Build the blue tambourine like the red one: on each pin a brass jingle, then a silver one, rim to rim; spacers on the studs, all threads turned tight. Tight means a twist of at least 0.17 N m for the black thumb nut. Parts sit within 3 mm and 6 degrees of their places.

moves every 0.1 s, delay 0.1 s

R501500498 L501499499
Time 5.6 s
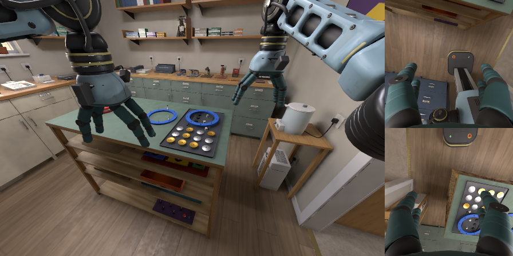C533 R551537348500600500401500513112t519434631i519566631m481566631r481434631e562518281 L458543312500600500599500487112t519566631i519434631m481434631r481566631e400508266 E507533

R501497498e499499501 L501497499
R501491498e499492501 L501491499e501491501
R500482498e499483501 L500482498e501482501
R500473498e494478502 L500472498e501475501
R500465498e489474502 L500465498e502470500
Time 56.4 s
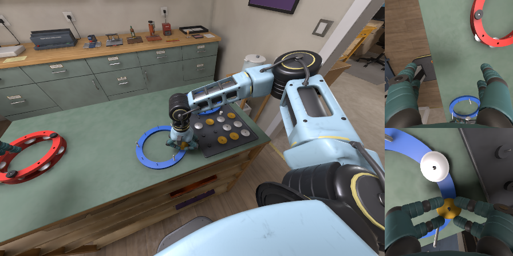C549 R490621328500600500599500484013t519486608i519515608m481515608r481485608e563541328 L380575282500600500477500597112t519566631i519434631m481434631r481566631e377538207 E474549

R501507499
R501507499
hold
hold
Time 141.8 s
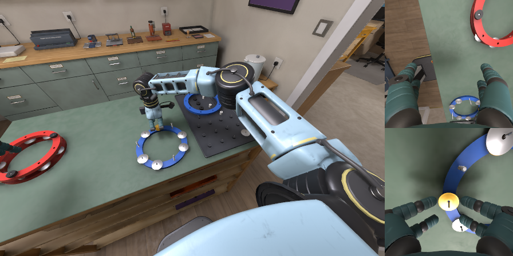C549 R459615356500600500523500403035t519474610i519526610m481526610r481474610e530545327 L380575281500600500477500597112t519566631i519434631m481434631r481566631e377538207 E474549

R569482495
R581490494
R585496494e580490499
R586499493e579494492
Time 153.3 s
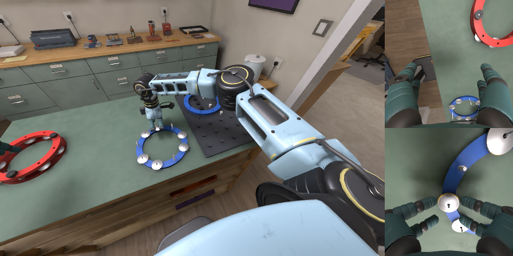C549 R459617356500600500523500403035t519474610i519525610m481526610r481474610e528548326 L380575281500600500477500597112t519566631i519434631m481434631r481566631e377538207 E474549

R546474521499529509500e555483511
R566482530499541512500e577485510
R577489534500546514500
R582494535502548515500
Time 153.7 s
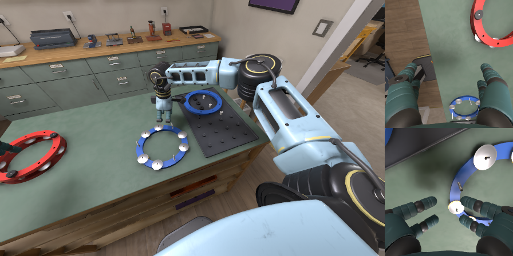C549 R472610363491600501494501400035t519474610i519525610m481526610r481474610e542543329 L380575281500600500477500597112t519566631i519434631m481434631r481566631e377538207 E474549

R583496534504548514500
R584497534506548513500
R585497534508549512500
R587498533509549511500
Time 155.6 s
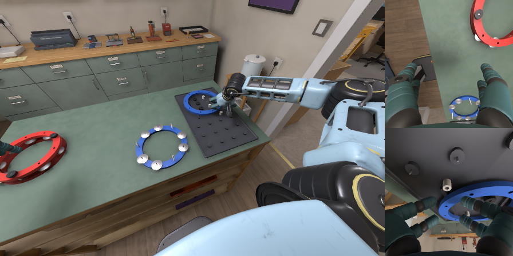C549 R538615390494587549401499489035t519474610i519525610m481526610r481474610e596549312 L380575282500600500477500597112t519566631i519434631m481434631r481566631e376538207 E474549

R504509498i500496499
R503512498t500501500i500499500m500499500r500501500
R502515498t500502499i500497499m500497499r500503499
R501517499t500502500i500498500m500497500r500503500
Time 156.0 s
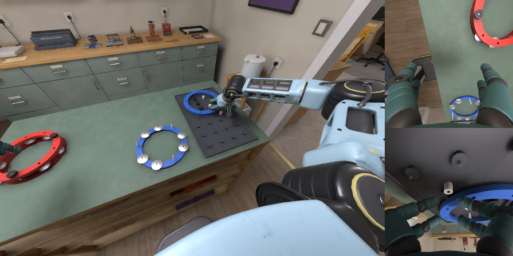C549 R539617390494587549401499490027t519478609i519522609m481522609r481478609e596549312 L380575282500600500477500597112t519566631i519434631m481434631r481566631e376538207 E474549

R501515499t500502499i500497499m500497499r500503499
Rt500500501i500500501m500500501r500500501
Rt500502499i500497499m500498499r500502499
Rt500501500i500500501m500500501r500500501
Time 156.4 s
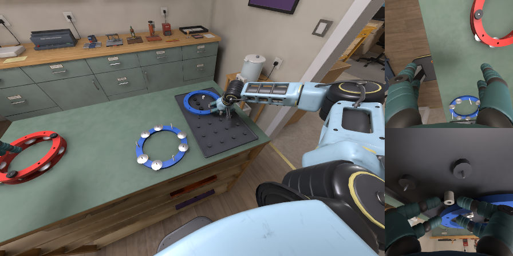C549 R539622390495587549401499490023t519480609i519520608m481520609r481480609e596550313 L380575282500600500477500597112t519566631i519434631m481434631r481566631e376538207 E474549

Rt500501500
R500500499
hold
Rt500505500i500495500m500495500r500505500
hold
Rt500505500m500495500r500505499
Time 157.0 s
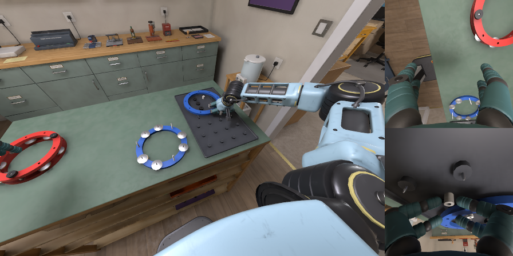C549 R539623390494587549401499490016t519484609i519517609m481516609r481483610e596550313 L380575282500600500477500597112t519566631i519434631m481434631r481566631e377538207 E474549

Rt500505501i500495500m500495501r500505500
Rt500505501i500495500m500498501r500505500
Rt500499500i500499500m500501501r500505500
Rt500499499i500500499m500502500r500505500
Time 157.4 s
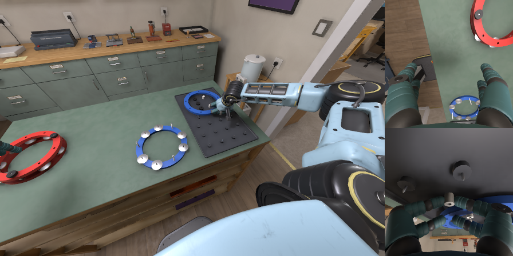C549 R539622390494587549401499490010t519488610i519514610m481513609r481488609e596550313 L380575282500600500477500597112t519566631i519434631m481434631r481566631e377538207 E474549

Rr500505500
Ri500500499r500505500
Ri500499499m500499500r500500499
Rt500503499i500496498m500497499r500502498
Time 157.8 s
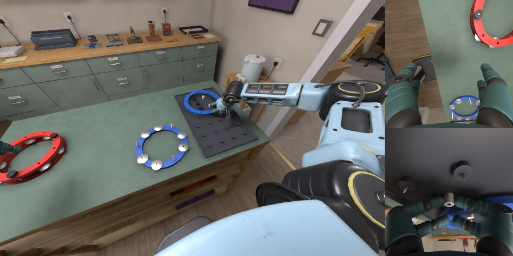C549 R539623390494587549401499490012t519486609i519514609m481514608r481493609e596550313 L380575282500600500477500597112t519566631i519434631m481434631r481566631e376538207 E474549

Rt500504497i500493496m500494497r500504496
Rt500505496i500492495m500493496r500505495
Rt500504497i500494496m500496497r500503497
R500498499t500502499i500496498m500499500r500500501
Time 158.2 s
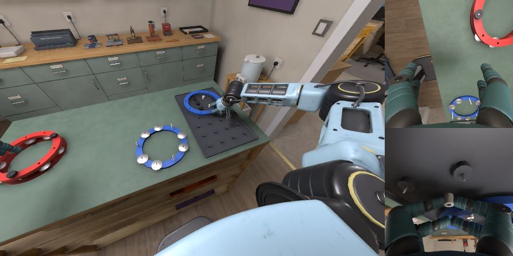C549 R539623390495587549401499490009t519488608i519513608m481509606r481496606e596550313 L380575282500600500477500597112t519566631i519434631m481434631r481566631e376538207 E474549

R500495499t500502500i500497499m500501501
R500491499r500499501
R500487499
R501483499i500496498
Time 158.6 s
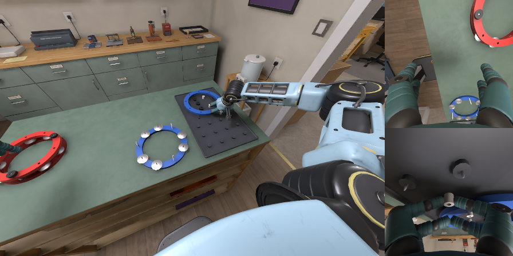C549 R539621390495587549401500490010t519487609i519513609m481510607r481495607e596550312 L380575282500600500477500597112t519566631i519434631m481434631r481566631e376538207 E474549

R501478499
R491469495500494500500
R474458486500484500500
R454459475500475500500
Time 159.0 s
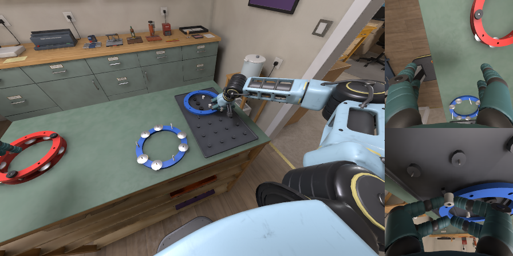C549 R538614389493587549401499487010t519487609i519513609m481510607r481495607e597549311 L380575282500600500477500597112t519566631i519434631m481434631r481566631e376538207 E474549

R436470464500469500500r500501500
R424484457500466500500t500503498i500495497m500499499r500502499e482489514
R417493453500465500500i500494497m500498499
R415498451500465500500t500504497i500494496r500502498
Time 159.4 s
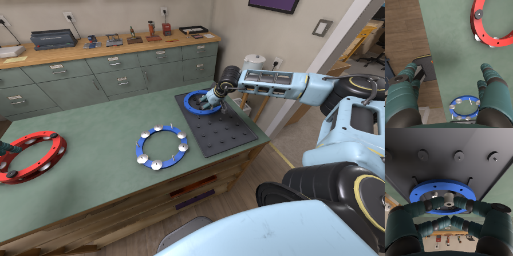C549 R518605379478587545410500457009t519487609i519513609m481510607r481495607e595547313 L380575282500600500477500597112t519566631i519434631m481434631r481566631e376538207 E474549

R415499449500465500500i500493496m500497498r500503498
R415500448500465501500t500505497i500493495m500497498e456491525
R416500448500464501500m500497498e451490524
R416500448500464501500e445492523
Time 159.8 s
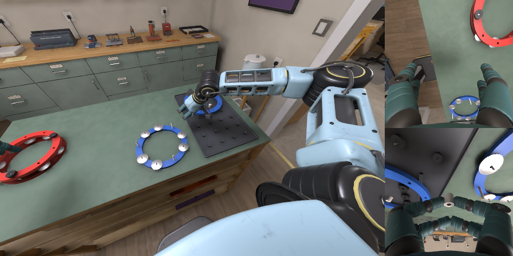C549 R488604362463587533435501424009t519488609i519513609m481509606r481496606e581543322 L380575282500600500477500597112t519566631i519434631m481434631r481566631e377538207 E474549

R416500448499464501500e440496521
R417499447499465501500e437499518
R418500447499465501500e432502514
R418500447500465501500e430505509
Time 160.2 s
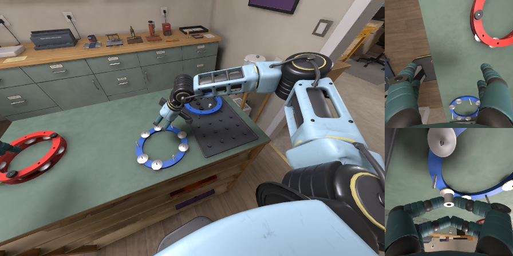C549 R465604348455587518464500407008t519488609i519513609m481509606r481496606e568541327 L380575282500600500477500597112t519566631i519434631m481434631r481566631e377538207 E474549

R418502447500465501500e426510504
R429506452500468501500e433515500
R447511463500475502500e450518498
R468513476499483502500e467514497
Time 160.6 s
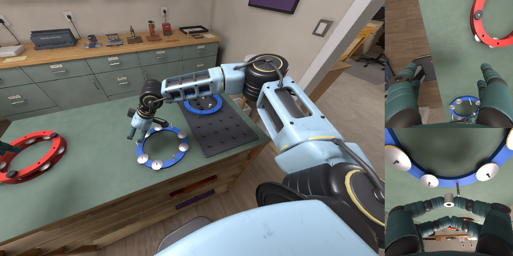C549 R439606332451587499502500400008t519488609i519513609m481509606r481496606e542544329 L380575281500600500477500597112t519566631i519434631m481434631r481566631e377538207 E474549

Re482509498
R495505495500496501500
Rt500503498i500495497m500499500r500501500
Rt500502499i500497498m500501501r500499501
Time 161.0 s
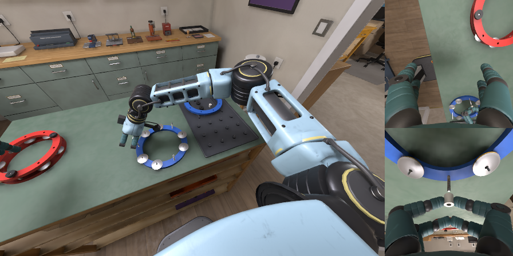C549 R435608329451587495510500401009t519488609i519513609m481509606r481496606e538546329 L380575281500600500477500597112t519566631i519434631m481434631r481566631e377538207 E474549

hold
hold
Rt500502499
R502501500
R502503500
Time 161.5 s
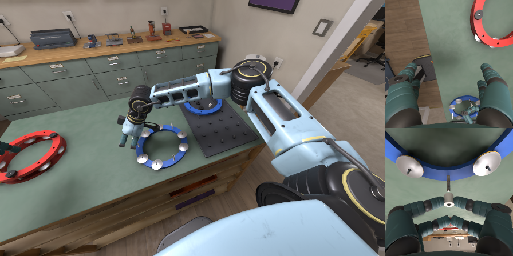C549 R435608329451587495510500401009t519487609i519513609m481510607r481495607e538546329 L380575281500600500477500597112t519566631i519434631m481434631r481566631e377538207 E474549

R502505500
R501506500
R501507500
R501507500
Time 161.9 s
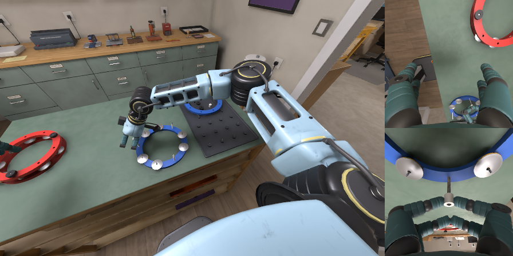C549 R435610329451587495510500401009t519487609i519513609m481510607r481495607e537547329 L380575281500600500477500597112t519566631i519434631m481434631r481566631e377538207 E474549

R502506499
hold
hold
hold
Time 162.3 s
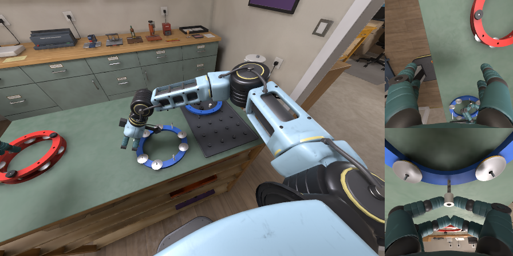C549 R435612329451587495510500401009t519487609i519513609m481510607r481495607e537547329 L380575281500600500477500597112t519566631i519434631m481434631r481566631e377538207 E474549

hold
R501509500
R501518500
R501524500
R501523500
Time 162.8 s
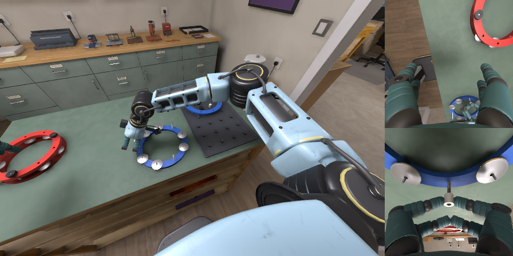C549 R435615329451587495510500401009t519487609i519513609m481510607r481495607e537549329 L380575281500600500477500597112t519566631i519434631m481434631r481566631e377538207 E474549

R501515500
hold
hold
hold
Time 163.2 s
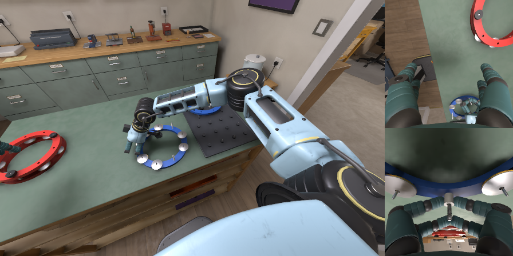C549 R435620329451587495510500401009t519487609i519513609m481510607r481495607e536551329 L380575281500600500477500597112t519566631i519434631m481434631r481566631e377538207 E474549

R501500499
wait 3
Rt500501499i500498499
R502498499t500500501i500500501
R502495499t500498500i500502500m500502500r500498500
R502491499t500496500i500504500m500505500r500495500
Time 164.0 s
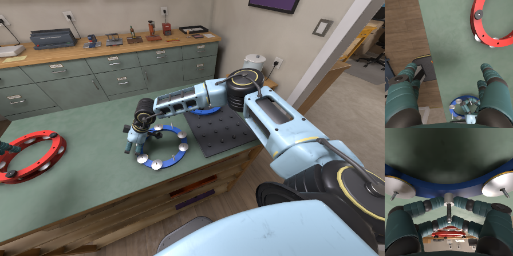C549 R435620329451587495510500401011t519487610i519514610m481510607r481495607e536551329 L380575281500600500477500597112t519566631i519434631m481434631r481566631e377538207 E474549

R501486500t500492499i500508499m500508501r500487501
R501480500m500507501r500488501
R501474500t500497500i500503500m500505501r500490501
R505470502m500503501
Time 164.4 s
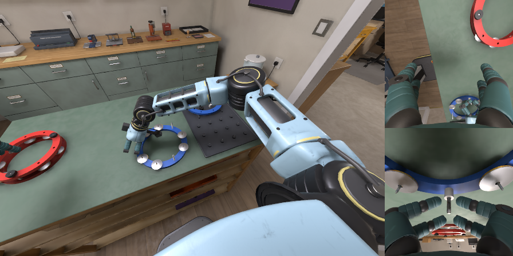C549 R435616329451587495510500401025t519479609i519521609m481517608r481484608e537549329 L380575281500600500477500597112t519566631i519434631m481434631r481566631e377538207 E474549

R521472516500504498500
R540478532500508496500t500501500i500499500
R556487547500512495500
R565494554500514494500
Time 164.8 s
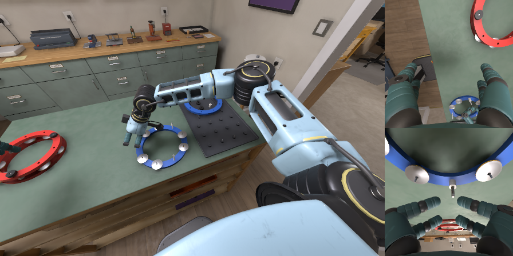C549 R440608333452588497507500400024t519480609i519520609m481519609r481481609e542546330 L380575281500600500477500597112t519566631i519434631m481434631r481566631e377538207 E474549

R569499557500514494500
R570501557500514493500
R570501557499514493500
R570501558499515493500e534498495
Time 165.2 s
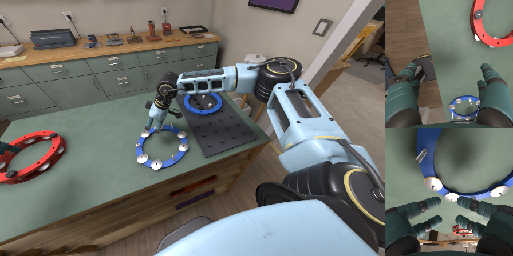C549 R462607352458591504491500400023t519481609i519520609m481519609r481481609e560545329 L380575281500600500477500597112t519566631i519434631m481434631r481566631e377538207 E474549

R571502558499515493500
R571502558499515492500
R571502557498515493500
R571501558498515493500
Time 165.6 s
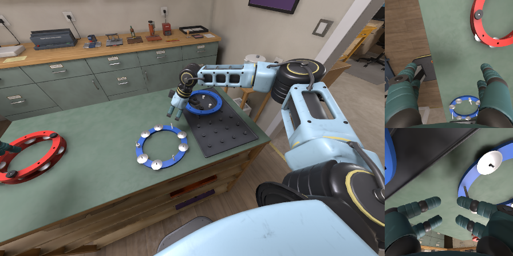C549 R481608368464593508477500403023t519481609i519520609m481519609r481481609e568545327 L380575281500600500477500597112t519566631i519434631m481434631r481566631e377538207 E474549

R571501558498515493500
R571502557498514493500
R570507557498514493500
R566513553498514493500
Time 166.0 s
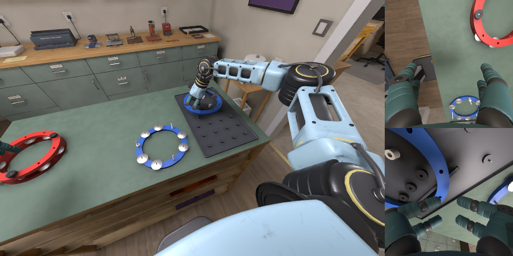C549 R506608388473596510460499408023t519481609i519520609m481519609r481481609e572547326 L380575281500600500477500597112t519566631i519434631m481434631r481566631e377538207 E474549

R552521541498512494500
R535526527499510495500
R519522513
hold
